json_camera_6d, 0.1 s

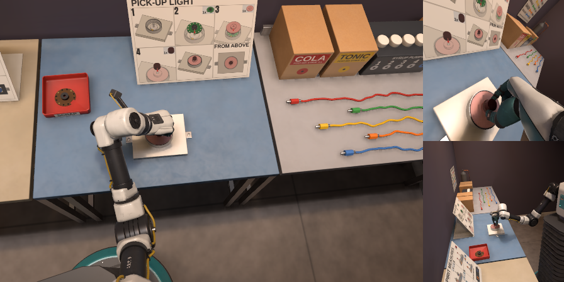R -171 -38 1078, -13 35 93, 85 -45 29, 11, tips 14 29 124, 15 64 125, 7 45 63, -11 43 56, -22 42 51. Base. Camera 1075, 12 -36 -92
{"arm": {"position": [-0.171, -0.038, 1.078], "rotation": [-0.519, -0.819, 0.243, 0.845, -0.450, 0.288], "gripper": 0.011, "thumb": [0.014, 0.029, 0.124], "index": [0.015, 0.064, 0.125], "middle": [0.007, 0.045, 0.063], "ring": [-0.011, 0.043, 0.056], "little": [-0.022, 0.042, 0.051]}, "base": [0.000, 0.000, 0.000]}

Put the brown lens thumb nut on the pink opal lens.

{"arm": {"position": [-0.172, -0.036, 1.080], "rotation": [-0.222, -0.917, 0.332, 0.968, -0.167, 0.186], "gripper": 0.000, "thumb": [0.017, 0.045, 0.120], "index": [0.018, 0.047, 0.120], "middle": [0.007, 0.045, 0.063], "ring": [-0.010, 0.043, 0.056], "little": [-0.022, 0.042, 0.051]}, "base": [0.000, 0.000, 0.000]}
